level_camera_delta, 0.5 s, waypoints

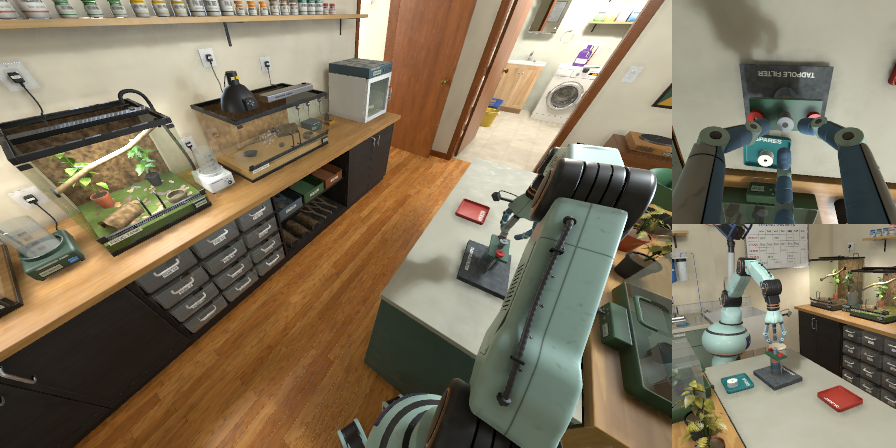R 578 537 522, -1 100 -1, 88 1 47, 37, tips 0 -26 146, 23 13 147, -23 13 147. Base. Camera 739, 0 69 73, 100 0 0

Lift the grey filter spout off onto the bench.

R504549498500504500501t500500500i500500500m500500500 B500500500
